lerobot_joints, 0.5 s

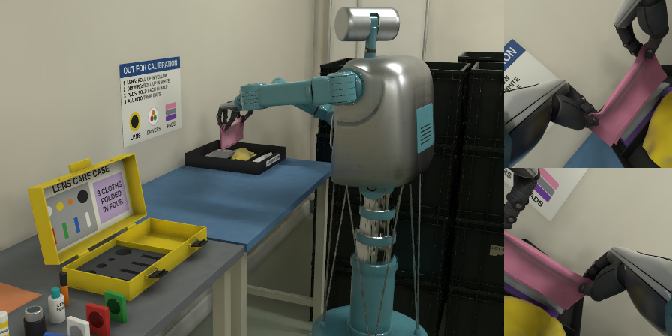R joints 55 12 -28 78 11 -63 22, 702 -154 1004, 34 3 -94, 94 8 34, 1, tips 14 39 124, 19 55 124, 5 55 125. L joints 88 13 -91 75 28 -60 76, 672 17 1004, 34 -3 -94, -94 8 -34, 0, tips 15 -36 126, 22 -51 126, 5 -50 126. Torso joints 328. Base. Camera -710 1952 1462, 52 -81 -26, -84 -54 1
{"right_j1.pos": 55.0, "right_j2.pos": 11.8, "right_j3.pos": -28.2, "right_j4.pos": 77.9, "right_j5.pos": 11.3, "right_j6.pos": -63.4, "right_j7.pos": 22.2, "right_grip.pos": 1, "right_thumb_x.pos": 14.4, "right_thumb_y.pos": 38.9, "right_thumb_z.pos": 123.7, "right_index_x.pos": 19.4, "right_index_y.pos": 55.3, "right_index_z.pos": 124.4, "right_middle_x.pos": 4.5, "right_middle_y.pos": 54.8, "right_middle_z.pos": 124.6, "left_j1.pos": 87.9, "left_j2.pos": 12.7, "left_j3.pos": -91.4, "left_j4.pos": 75.1, "left_j5.pos": 28.4, "left_j6.pos": -60.5, "left_j7.pos": 75.7, "left_grip.pos": 0, "left_thumb_x.pos": 15.4, "left_thumb_y.pos": -36.4, "left_thumb_z.pos": 125.7, "left_index_x.pos": 22.0, "left_index_y.pos": -50.5, "left_index_z.pos": 125.7, "left_middle_x.pos": 5.2, "left_middle_y.pos": -50.3, "left_middle_z.pos": 125.6, "t1.pos": 327.6, "forward.pos": 0.0, "left.pos": 0.0, "turn_left.pos": 0.0}

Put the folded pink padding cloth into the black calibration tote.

{"right_j1.pos": 54.9, "right_j2.pos": 11.8, "right_j3.pos": -28.2, "right_j4.pos": 78.3, "right_j5.pos": 11.2, "right_j6.pos": -63.6, "right_j7.pos": 22.3, "right_grip.pos": 0, "right_thumb_x.pos": 18.4, "right_thumb_y.pos": 64.9, "right_thumb_z.pos": 111.9, "right_index_x.pos": 19.9, "right_index_y.pos": 39.0, "right_index_z.pos": 117.5, "right_middle_x.pos": 5.1, "right_middle_y.pos": 46.6, "right_middle_z.pos": 120.7, "left_j1.pos": 87.9, "left_j2.pos": 12.9, "left_j3.pos": -91.4, "left_j4.pos": 75.5, "left_j5.pos": 28.3, "left_j6.pos": -60.7, "left_j7.pos": 75.8, "left_grip.pos": 0, "left_thumb_x.pos": 18.6, "left_thumb_y.pos": -71.6, "left_thumb_z.pos": 109.8, "left_index_x.pos": 18.3, "left_index_y.pos": -29.1, "left_index_z.pos": 115.9, "left_middle_x.pos": 5.1, "left_middle_y.pos": -40.8, "left_middle_z.pos": 120.2, "t1.pos": 327.7, "forward.pos": 48.0, "left.pos": -3.3, "turn_left.pos": -0.6}
